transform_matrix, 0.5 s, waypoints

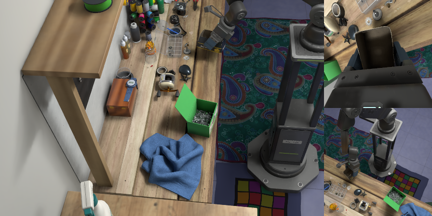R 396 -91 88, 55 5 -83, -27 -94 -23, 71. Camera 330 1163 1254, 15 -60 -79, -99 -14 -9
matrix: 0.791 -0.267 0.551 0.396 -0.351 -0.935 0.051 -0.091 0.502 -0.233 -0.833 0.088; gripper: 0.071

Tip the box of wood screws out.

matrix: 0.848 -0.224 0.480 0.399 -0.219 -0.973 -0.066 -0.110 0.482 -0.049 -0.875 0.035; gripper: 0.066
